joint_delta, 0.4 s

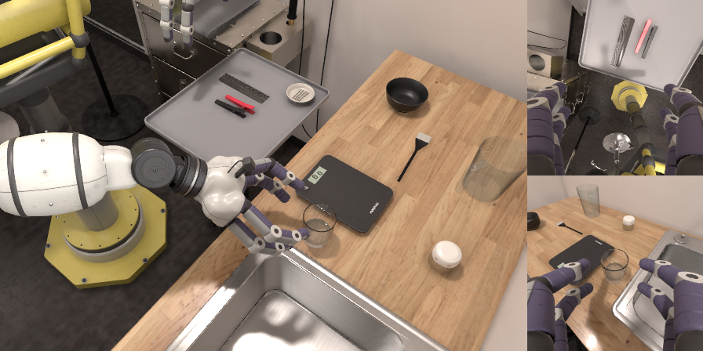R joints 100 5 -105 73 -106 28 -53, 937 250 111, 55 62 -56, 75 -66 0, 103, tips 29 -65 235, 29 64 234, -29 64 234, -29 -64 234. L joints 2 120 32 131 -46 92 -13, 361 442 273, 0 0 -100, 44 -90 0, 202, tips 29 117 235, 29 -117 234, -29 -117 234, -29 117 234. Torso joints 586. Camera 1276 -150 939, -44 41 -80, 67 74 1

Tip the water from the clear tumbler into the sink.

R457448496408521475449489t500506500i500494500m500494500r500506500 L500500500500500500500500
